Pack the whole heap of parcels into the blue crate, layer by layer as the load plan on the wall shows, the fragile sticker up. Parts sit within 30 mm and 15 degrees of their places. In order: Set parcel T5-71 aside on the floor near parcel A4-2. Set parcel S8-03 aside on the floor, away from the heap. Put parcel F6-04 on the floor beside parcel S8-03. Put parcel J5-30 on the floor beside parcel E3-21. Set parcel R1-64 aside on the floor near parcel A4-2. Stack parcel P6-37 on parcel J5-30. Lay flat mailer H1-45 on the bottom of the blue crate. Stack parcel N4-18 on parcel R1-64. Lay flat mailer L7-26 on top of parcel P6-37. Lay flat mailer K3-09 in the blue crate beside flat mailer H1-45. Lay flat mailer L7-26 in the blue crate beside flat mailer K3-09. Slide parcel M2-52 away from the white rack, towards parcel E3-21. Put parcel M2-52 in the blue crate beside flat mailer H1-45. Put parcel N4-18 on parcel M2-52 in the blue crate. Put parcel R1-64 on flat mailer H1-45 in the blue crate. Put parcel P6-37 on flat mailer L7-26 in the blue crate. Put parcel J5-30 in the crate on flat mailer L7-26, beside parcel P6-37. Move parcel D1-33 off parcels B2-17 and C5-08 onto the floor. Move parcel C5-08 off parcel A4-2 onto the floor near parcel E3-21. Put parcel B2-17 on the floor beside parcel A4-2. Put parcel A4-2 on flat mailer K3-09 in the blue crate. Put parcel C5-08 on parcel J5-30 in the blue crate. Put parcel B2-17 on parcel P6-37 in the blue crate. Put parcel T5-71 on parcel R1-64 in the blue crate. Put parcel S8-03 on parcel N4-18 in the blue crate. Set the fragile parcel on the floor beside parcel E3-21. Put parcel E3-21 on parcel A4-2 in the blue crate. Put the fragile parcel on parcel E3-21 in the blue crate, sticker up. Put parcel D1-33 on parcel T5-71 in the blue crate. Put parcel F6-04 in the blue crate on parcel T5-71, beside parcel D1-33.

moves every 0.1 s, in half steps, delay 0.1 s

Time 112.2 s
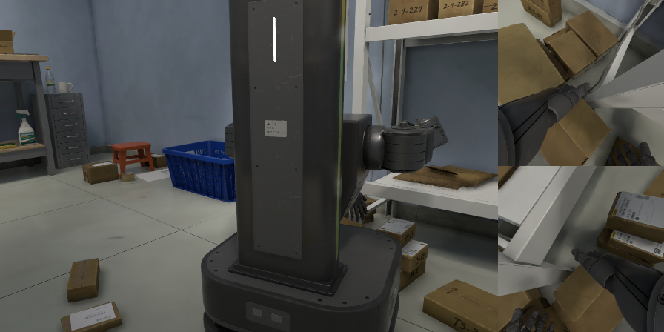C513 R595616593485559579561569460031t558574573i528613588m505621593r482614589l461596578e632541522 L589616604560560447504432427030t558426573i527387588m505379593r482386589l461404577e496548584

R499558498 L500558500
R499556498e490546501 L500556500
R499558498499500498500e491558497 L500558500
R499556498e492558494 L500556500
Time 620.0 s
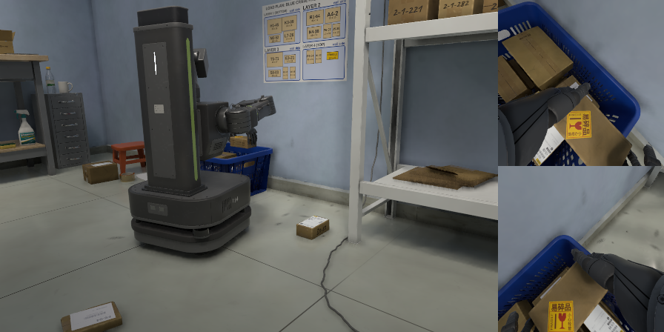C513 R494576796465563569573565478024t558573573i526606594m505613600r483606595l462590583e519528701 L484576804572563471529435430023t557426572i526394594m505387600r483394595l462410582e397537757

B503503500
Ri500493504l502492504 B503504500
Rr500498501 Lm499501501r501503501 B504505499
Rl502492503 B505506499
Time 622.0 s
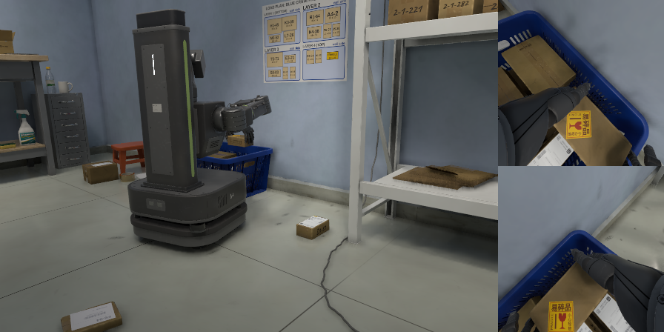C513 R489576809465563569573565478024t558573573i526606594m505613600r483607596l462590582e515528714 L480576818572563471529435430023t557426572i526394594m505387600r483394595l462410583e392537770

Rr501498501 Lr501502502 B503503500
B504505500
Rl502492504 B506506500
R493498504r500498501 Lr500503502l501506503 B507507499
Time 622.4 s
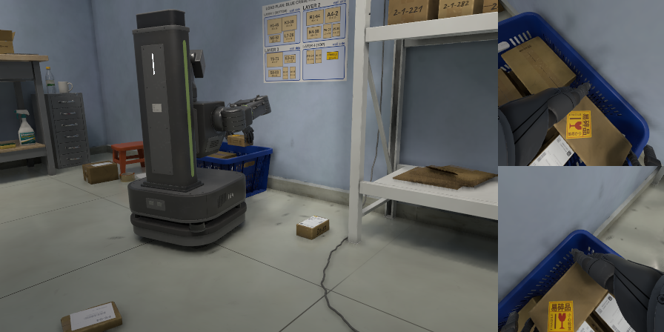C513 R489576811465563569573565478024t558573573i526606594m505613600r483606596l462590583e514528716 L479576819572563471529435430023t557426572i527394594m505387599r483393595l463410582e392537772

Ri500492503 Lm500501501 B507507500
Rr500498500 Li498509505 B506508500
Lm500501502 B506508500
B506507499
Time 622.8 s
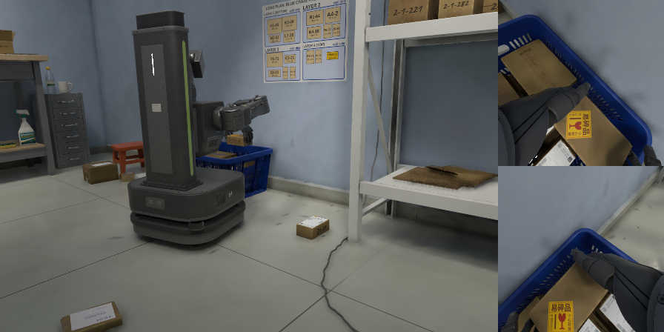C513 R488576815465563569573565478023t558573573i527605594m505613600r483606595l462590583e513528720 L478576823572563471529435430023t557426572i526394594m505387599r483394595l462410582e390537776

Ri499494504 B506506499
B505505500
B503504500
Ri500493504m500501500 Li499509506
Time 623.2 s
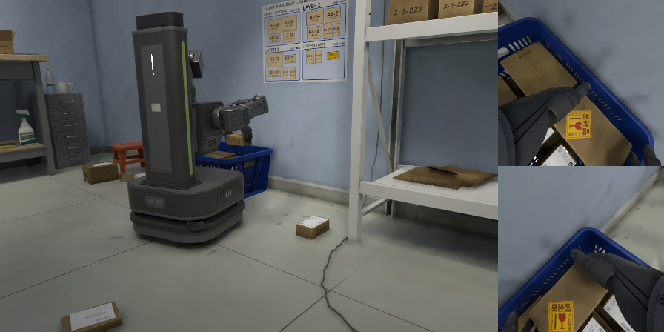C513 R487576818465563569573565477023t558573573i526605594m505613600r483606595l462590582e512528723 L477576827572563471529435430023t557426572i526394594m505387600r483394595l462410582e389537779

Rm500501500r501498502
Rm500499500 Lm501502500
Rm500499500 Li499510505
Lr500503501
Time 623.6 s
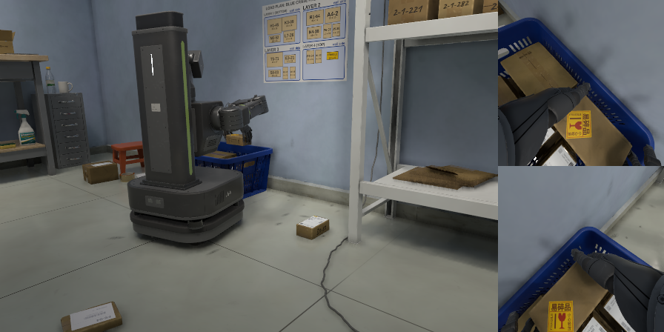C513 R487576818465563569573565477023t558573573i526605594m505613600r483606595l462590582e511528723 L477576827572563471529435430023t557426572i526394595m505387600r483394596l462410582e389537780

Rr500498501
Lm500501501r500503501
Ll501505503
Ri500493505
Li498509504
hold
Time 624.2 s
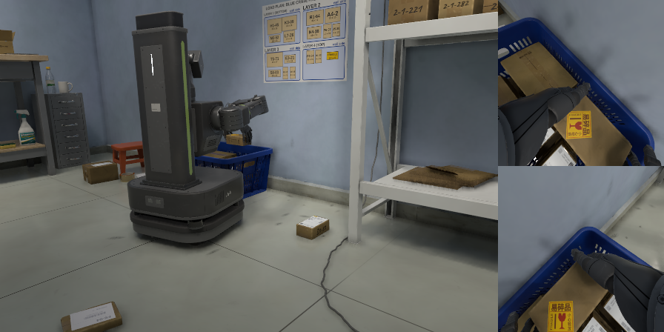C513 R487576818465563569573565477024t558573573i526606594m505613599r483606595l462590582e511528723 L477576827572563471529435430022t557426572i527395594m505387600r483394595l462410582e389537780

Ri500493504
Lm500501501
Lr500502502
Rr501499502 Lm499501501
R494504502 L511504490
R497520499503502503500 L513520487497504497500i499510505
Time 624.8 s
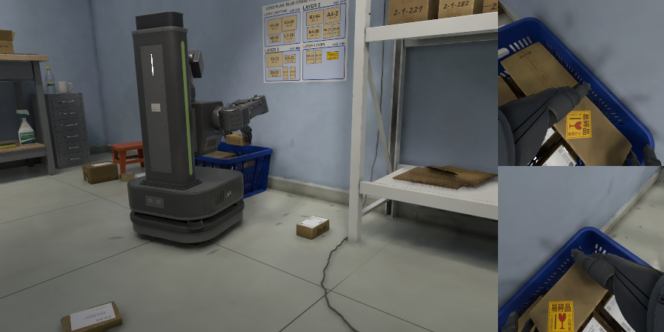C513 R487576818465563569573565477024t558573573i526606595m505613599r483607595l462590582e511528723 L477576827572563471529435430023t557426572i526394594m504387600r483393595l462410582e389537780

R497544497503504503500i500493503r500498501 L515542487497506497500m500501501l502505504
R497568499 L515566487i499510506
R494582500r500499500 L511580488
R494582502r500498500 L509582490r501503502
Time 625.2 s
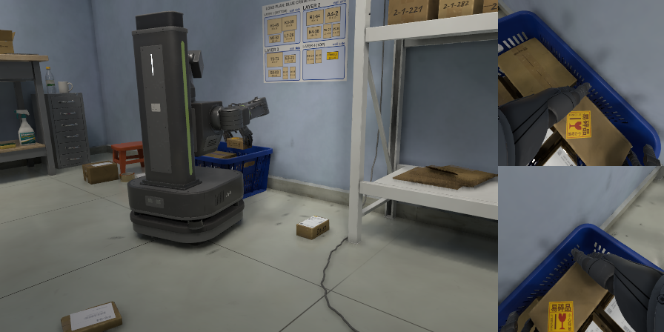C513 R487583817466563570572565476023t558573573i526605594m505613599r483607596l462590582e512530723 L478582826571563469527434430023t557426572i526394594m504387600r483393595l462410583e390540780

R492576503 L509576489m500502501l501506503
R493564504 L509566490
R493554504 L509556490
R492544503 L509546490
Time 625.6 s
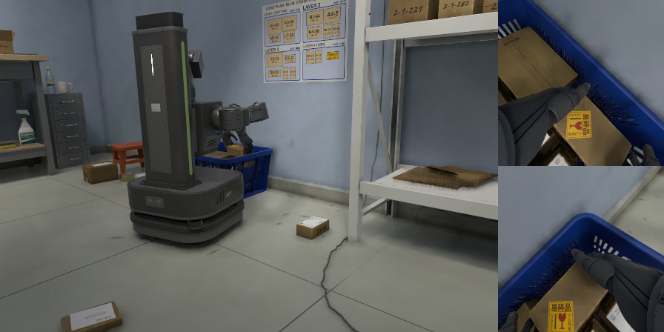C513 R487594817466563570572565476024t558573573i526606594m505613599r483606595l462590582e512537724 L478594826571563469527434430023t557426572i526394594m505387600r483394595l462410583e390545779

R493532504 L509534490r500503501
R493520504 L507522489
Lm500501500
hold
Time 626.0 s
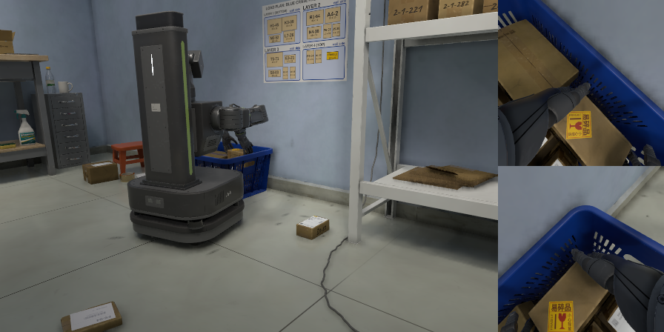C513 R487600817466563570572565476023t558573573i526605594m505613599r483606595l462590582e511540724 L478600826571563469527434430023t557426572i526395594m505387600r483394595l462411583e391548779

Ri499493504r500499502 Ll501505502
L509498490
hold
Ri500497502m500503498r499501499l501495503 Li499506503m500497498r500499499l500502501
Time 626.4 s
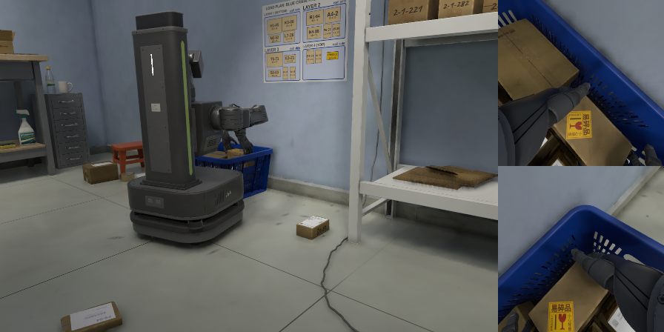C513 R487600817467563570572565476023t558573573i526605594m505613599r483607596l462590582e511540724 L478600826571563469527434430022t557426572i526395594m505387599r483394595l462411582e391549779

R494498502i500498502r499502498l501496503 L506498494i499505503r500498499l500501501
R496498501i501501500m500506496r499505496l500499501 L505498496i500503502m500495497r499495497l500499500
R499498498i501501500r499505496l500499501 L502498499i500502502m500496497r499495497l500499500
R501498497i501503498m500504497l499500500 L498498501i500502501m500497498l500499499
R505498496i501504497m500503498r500503497l499502498 L496498501i501499499m500496497r500496497l499497498
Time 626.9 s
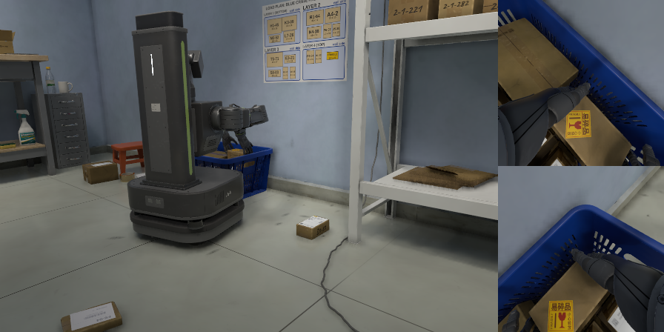C513 R487600817466563570572565477028t558573573i527608593m505619595r482612591l462591582e511540724 L478600826572562468526434430026t557426572i527392593m505382596r482389592l462408581e391549779

R505496496i500504496m500502498l499502498 L494494502i501498498l499496497
R505490496i500503497l499503497 L496488501i501496497
R503474497i500502498l499503497 L496474501i500496497
R501452497 L498452501i500496497
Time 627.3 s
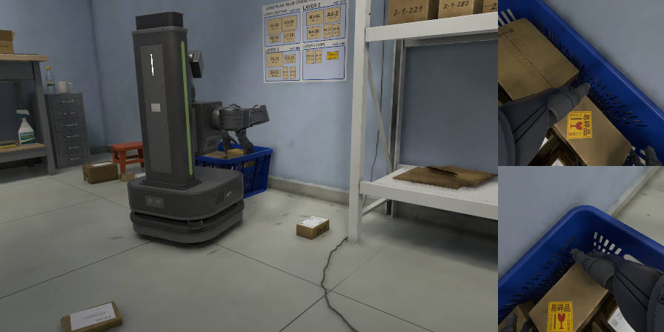C513 R488599817466562571571566477031t558573573i528612589m505621593r482614589l461594579e512540724 L477599826572562468526433430029t557426572i528390591m505379593r482386589l461404578e391549779

R499434498 L500434500
R499422498 L500422500
R501418496 L503418495
R505414490500498500500 L504412488500498500500
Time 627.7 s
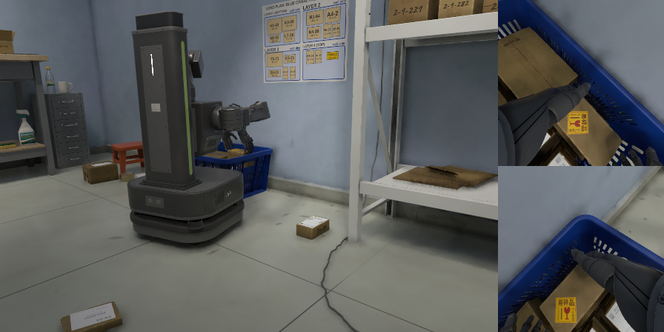C513 R488590817466562571571566477031t558573573i528613589m505621593r482614589l460596577e513536723 L477590826572562468526433430031t557426572i527387589m505379593r482386589l461404578e390545779

R513422477501494502500 L515420470499494498500
R526444453503486503500 L527444442499488498500
R540468430504480505500 L542468412497484497500
R550486409504476505500 L553486389497478497500
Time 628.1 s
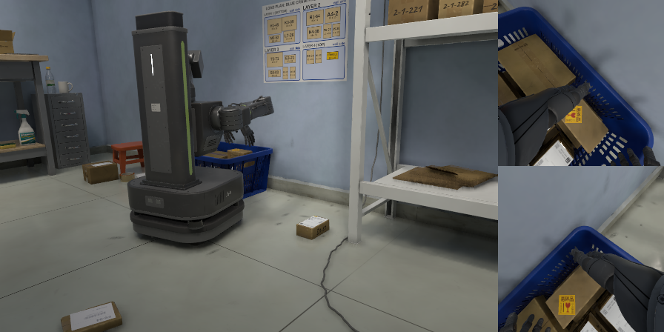C513 R490579812463561570572567480031t558573573i528613589m505621593r482614589l460596577e518529720 L480579821574561471528433431031t557426572i527387589m505379593r482386589l461404578e388540780

R556494397504472505500 L561492374496476495500
R559496392502470506500 L565496366496474493500
R560496389502470506500 L568496363496474493500
R559496387503470508500 L570496364496474493500e554490499
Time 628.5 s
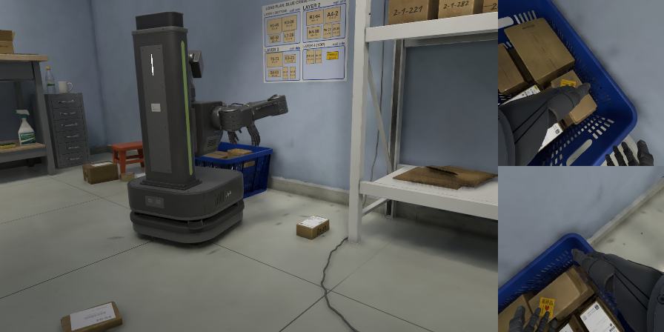C513 R498577797452558565572569492031t558573573i528613589m505621593r482614589l460596577e535528707 L489578803578559479535431437031t557426572i527387589m505379593r482386589l461404578e389538780

R559496385503470508500 L569496365496472493500e568486494
R559498385503470508500 L571496366496472493500e581470490
R559498385502468506500 L571494366496472493500e589452483
R559498385502468506500e554516372 L572496368496474493500e600442473
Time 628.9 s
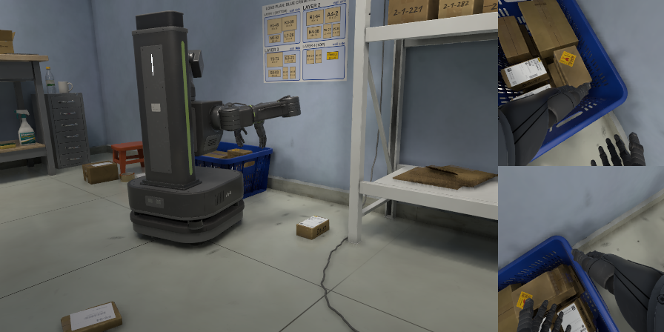C513 R507577780440555558570572504031t558573573i528613589m505621593r482614589l460596577e548529689 L500577783582556490542428444031t557426572i527387589m505379593r482386589l461404578e398536779

R557498386502470506500e543516370 L571496371497474492500e608438464
R553496389503470508500e534514375 L566496377498474494500e609444455
R547496402502474506500 L560496389498476494500e602448451
R537498422502478506500 L547498413499482496500e582460456
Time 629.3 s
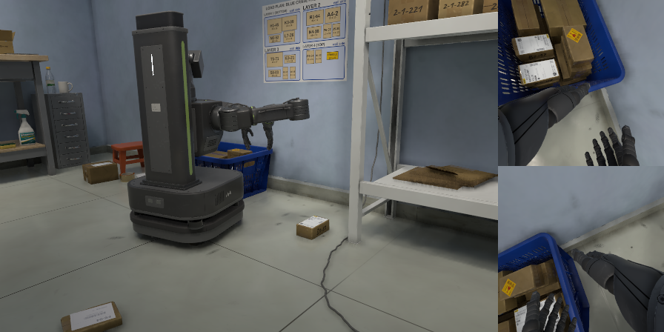C513 R515576762430552548566574515031t558573573i528613589m505621593r482614589l460596577e556531669 L511576763585553501546426451031t557426572i527387589m505379593r482386589l461404578e414527775

R524498446 L531498441499488496500e556472466
R513500470 L517498469
R506500485498496501500
hold
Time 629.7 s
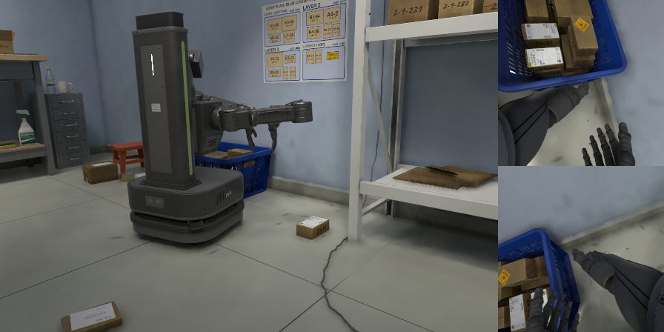C513 R519576754426551544563575521031t558573573i528613589m505621593r482614589l460596577e557532658 L516576754586551507548425455031t557426572i527387589m505379593r482386589l461404578e425521769

hold
hold
hold
B499498497
B495492488
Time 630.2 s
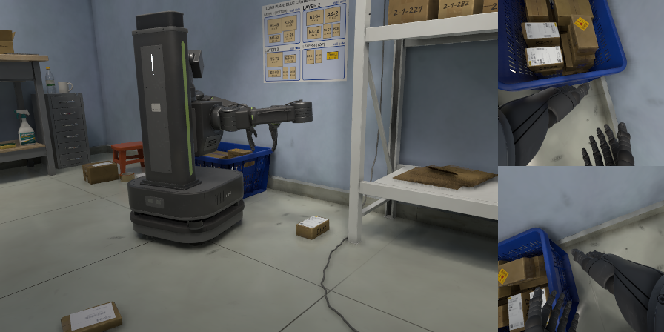C513 R519576753425551543563575521031t558573573i528613589m505621593r482614589l460596577e557532657 L517576754586551507548425455031t557426572i527387589m505379593r482386589l461404578e425521768

B488483474
B481473459
B475465446
B471458436
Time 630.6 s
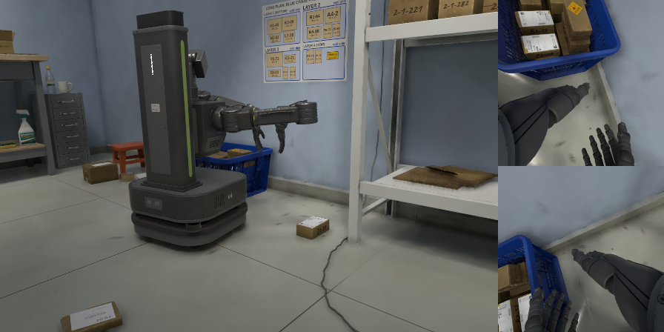C513 R531576736429551549565575515031t558573573i528613589m505621593r482614589l460596577e560532641 L529576737586551499544425451031t557426572i527387589m505379593r482386589l461404578e436521761

B467454429
B465452425
L497498499 B465452424
B466454426
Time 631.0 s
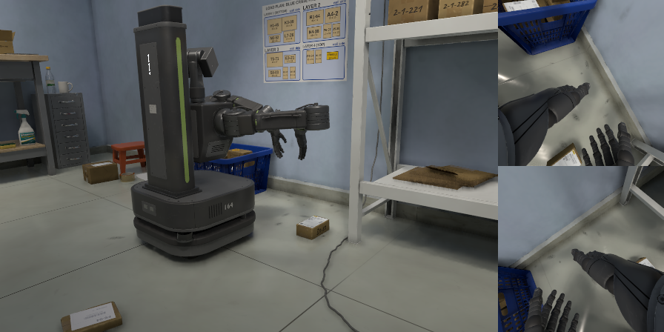C513 R554576691441551563566575501031t558573573i528613589m505621593r482614589l460596577e562532594 L551576692584551482533425442031t557426572i527387589m505379593r482386589l461404578e465521737

R498498501 B469457432
B473462442
B479470454
B485479467
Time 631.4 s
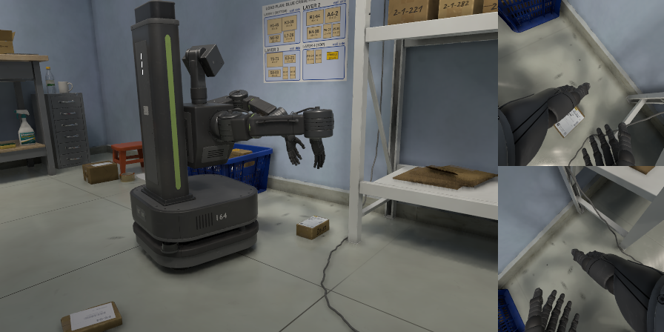C513 R565576647454551573565575489031t558573573i528613589m505621593r482614589l460596577e556532548 L563576649579551466522425437031t557426572i527387589m505379593r482386589l461404578e487521707

B492488481
hold
hold
hold
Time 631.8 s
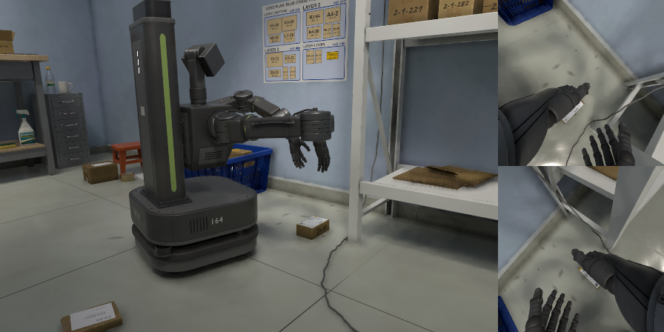C513 R567576636457551575565575486031t558573573i528613589m505621593r482614589l460596577e551532534 L565576638577551463519425436031t557426572i527387589m505379593r482386589l461404578e494521696

hold
hold
R504524507 L504526507
R510552511500498500500 L510552511500498500500
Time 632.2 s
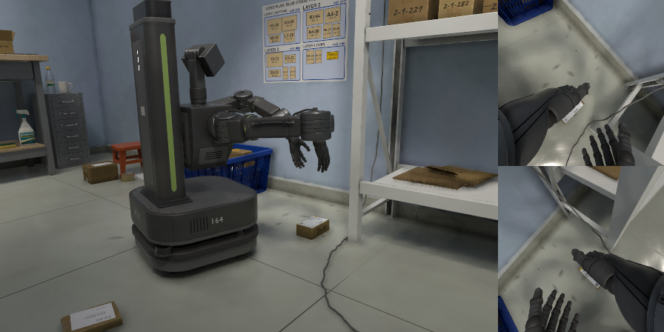C513 R567576636457551575565575486031t558573573i528613589m505621593r482614589l460596577e551532534 L565576638577551463519425436031t557426572i527387589m505379593r482386589l461404578e494521697

R511576513 L510576511
R507590508 L507588508
R504606505 L502606506
R501624502499500498500 L499624504
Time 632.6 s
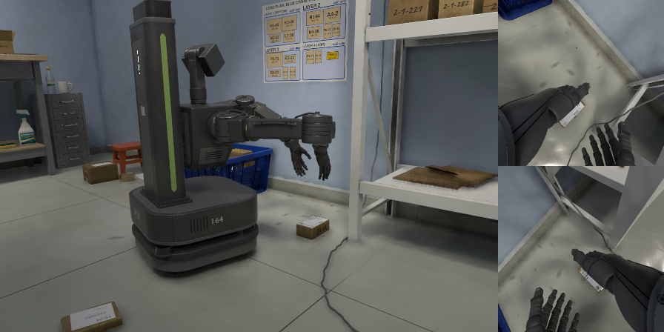C513 R569588638456551574565575487031t558573573i528613589m505621593r482614589l460596577e553536536 L567588640578551463519425437031t557426572i527387589m505379593r482386589l461404578e495527696

R500638500e508548525 L499638503
R497644499e509548527 L498646501
R497644499e509552533 L497644499e508588474
R499636498e508554535 L496638499e501596477
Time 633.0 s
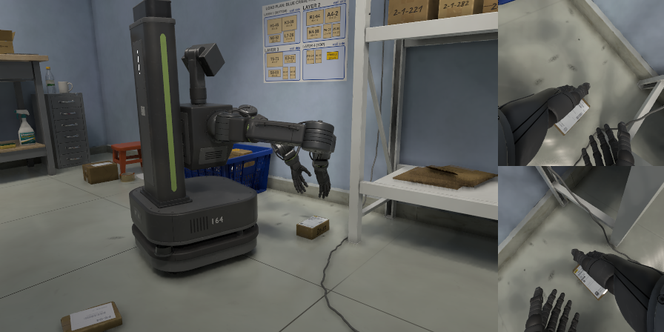C513 R569609638456551574565575487031t558573573i528613589m505621593r482614589l460596577e554543540 L567609640578551463519425437031t557426572i527387589m505379593r482386589l461404578e497539695

R499610498 L496610499e494590483
R499582498 L496582501e492574488
R499548498 L498548501
L498524501
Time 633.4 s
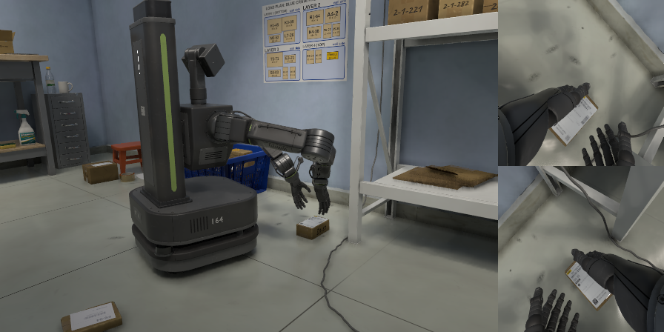C513 R569626638456551574565575487031t558573573i528613589m505621593r482614589l460596577e555550544 L567626640578551463519425437031t557426572i527387589m505379593r482385589l461404578e496552692

hold
hold
hold
hold
R500522500 L500522500
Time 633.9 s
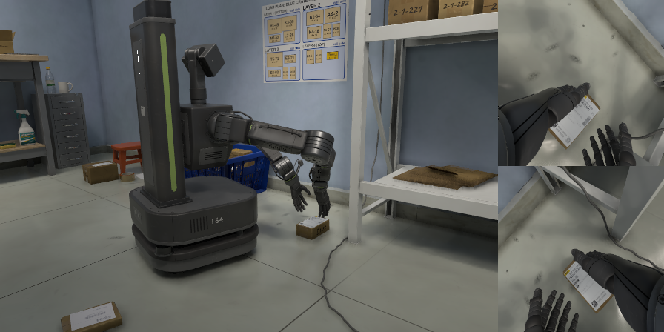C513 R569628638456551574565575486031t558573573i528613589m505621593r482614589l460596577e555551545 L567628640578551463519425437031t557426572i527387589m505379593r482385589l461404578e496555691

R500544500 L501544497e488550489
R500560500 L501558497e485564486
R498558501 L499558498e482568485
R500558500 L500558500e478566486
